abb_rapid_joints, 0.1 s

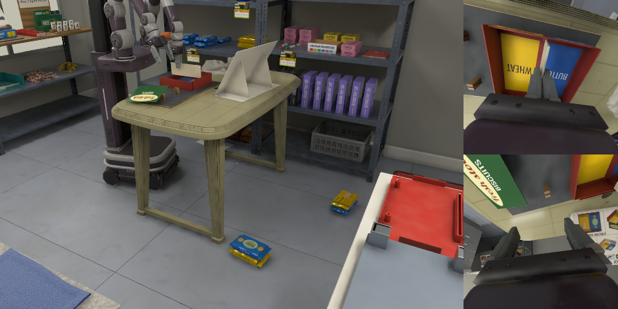R joints 20 -12 16 137 -2 10 3, 355 -300 928, 44 -17 -88, 36 93 0, 90. L joints -41 22 15 106 0 37 26, 343 -59 837, 0 0 -100, 27 96 0, 6. Torso joints 580. Base. Camera 1124 -2221 1370, -18 88 -45, 98 21 1
T_ROB_R: MoveAbsJ [20.3,-12.2,16.1,137.3,-2.1,10.4,2.7], vmax, fine, tool0;
T_ROB_R: g_MoveTo 90.4;
T_ROB_L: MoveAbsJ [-41.3,22.3,14.9,105.6,-0.3,37.0,25.9], vmax, fine, tool0;
T_ROB_L: g_MoveTo 6.4;
Set_torso [580.2];
Set_base [0.0,0.0,0.0];

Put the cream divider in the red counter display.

T_ROB_L: MoveAbsJ [-41.2,22.9,15.2,105.3,-0.4,36.3,25.8], vmax, fine, tool0;
T_ROB_L: g_MoveTo 0.0;
